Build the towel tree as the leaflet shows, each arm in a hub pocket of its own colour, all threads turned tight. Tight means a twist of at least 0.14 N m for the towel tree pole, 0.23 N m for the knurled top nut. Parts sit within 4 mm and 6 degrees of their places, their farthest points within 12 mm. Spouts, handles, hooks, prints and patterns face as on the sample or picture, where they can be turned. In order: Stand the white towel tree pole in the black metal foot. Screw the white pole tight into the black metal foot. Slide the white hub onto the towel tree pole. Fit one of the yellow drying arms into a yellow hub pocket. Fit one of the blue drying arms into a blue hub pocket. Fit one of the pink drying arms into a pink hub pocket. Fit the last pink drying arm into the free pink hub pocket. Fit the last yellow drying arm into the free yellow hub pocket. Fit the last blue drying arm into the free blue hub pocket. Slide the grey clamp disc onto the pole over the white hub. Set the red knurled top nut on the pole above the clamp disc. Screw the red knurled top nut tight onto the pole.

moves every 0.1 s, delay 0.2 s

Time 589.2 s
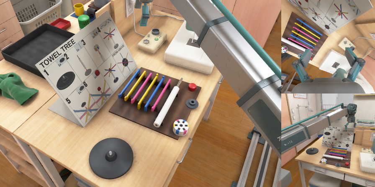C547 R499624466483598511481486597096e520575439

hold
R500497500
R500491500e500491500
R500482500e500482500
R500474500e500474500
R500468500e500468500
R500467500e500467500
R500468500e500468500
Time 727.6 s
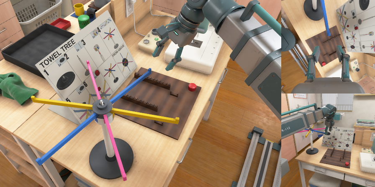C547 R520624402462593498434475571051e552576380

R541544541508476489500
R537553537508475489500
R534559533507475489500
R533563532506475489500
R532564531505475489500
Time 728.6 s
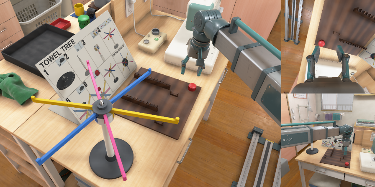C547 R551668434493600499400493504051e563608410

R510535510
R505523505500496498500
hold
hold
R500501500
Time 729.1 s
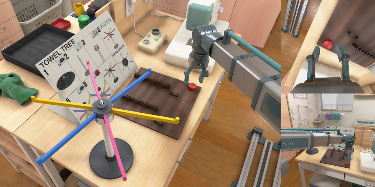C547 R557685440500600499401500488052e565624416

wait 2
R500504500
R500509500501500500500
R500516500
R500521500
R500520500
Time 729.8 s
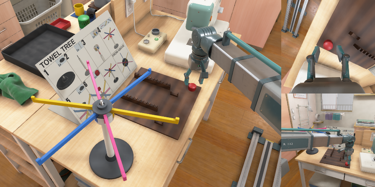C547 R557687440500600500401500488051e565626416

R500516500
R500509500
hold
hold
hold
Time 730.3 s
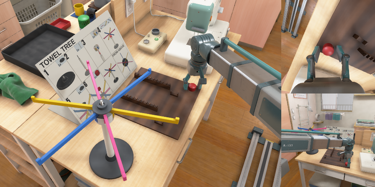C547 R557694440500600500401500488052e565632416

R500500500500500500460
R500500500500500500460
R500500500500500500460
R500500500500500500460
R500500500500500500462
hold
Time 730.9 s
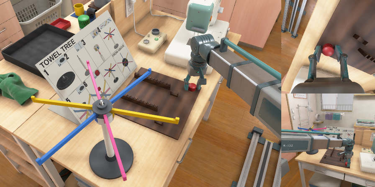C547 R557694440500600500401500488037e565632416

hold
hold
R500495500
R500489500
R499478498500498500500
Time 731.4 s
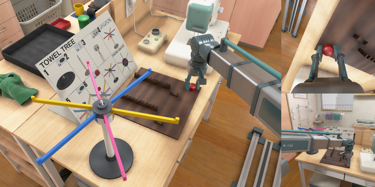C547 R557694440500600500401500488032e565632416

R497467495500494500500
R492457488500485500500
R486450479500475500500
R479448468500462500500
R474448460500451500500
